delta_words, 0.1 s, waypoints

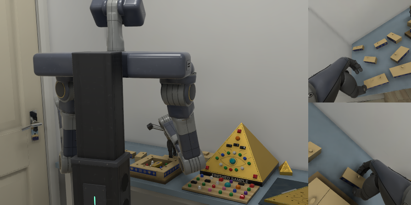R 87 596 1745, 0 100 0, 42 0 91, 43, tips 15 18 125, 24 76 125, 6 76 126, -10 40 66, -21 40 60. L -357 490 1724, 0 100 0, -30 0 -95, 42, tips 14 -18 124, 24 -75 125, 6 -75 126, -10 -41 66, -22 -39 60. Base. Camera 1423, 0 18 98, 100 2 0

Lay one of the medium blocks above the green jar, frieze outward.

R right 0 close 14t500506500i500491500m500494500r500500499l499500499 L left 1 tipaway 0 open 1t500500500i500501500m500501500r500500500l500500500 B500500500
